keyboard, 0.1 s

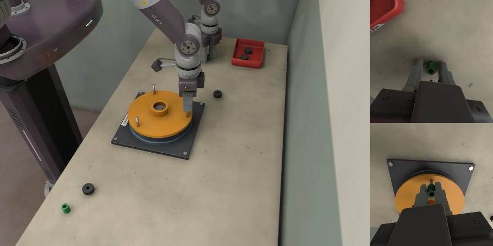R 6 627 671, 0 100 0, -1 0 -100, 17. L 93 720 1059, 0 100 0, -78 0 -63, 34. Base. Camera 737, 0 73 69, 100 0 0

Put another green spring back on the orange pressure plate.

R> x17 L> s1 x34
